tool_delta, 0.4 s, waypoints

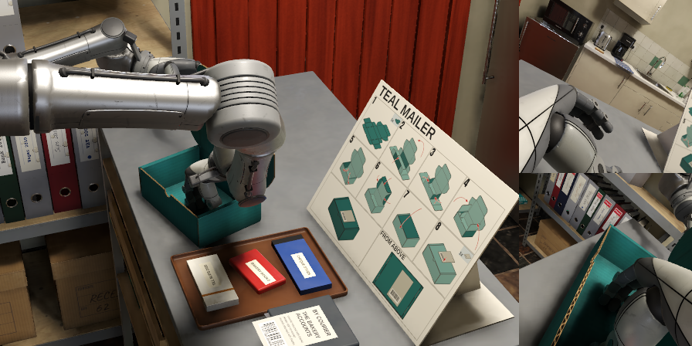R -113 986 1345, 0 100 1, -52 -1 85, 50, tips 13 17 134, 25 83 135, 6 83 135, -11 83 132. L -122 872 1605, 55 40 -73, -80 -1 -60, 44, tips 14 -21 134, 25 -81 135, 7 -81 136, -11 -81 131. Base. Camera 1864, 0 55 83, 100 0 0

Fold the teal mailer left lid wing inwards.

R501498509501500500485t501507500i500499499m500500501r500500500 L508500518501499501501t500500500i500500501r500501500 B500500500
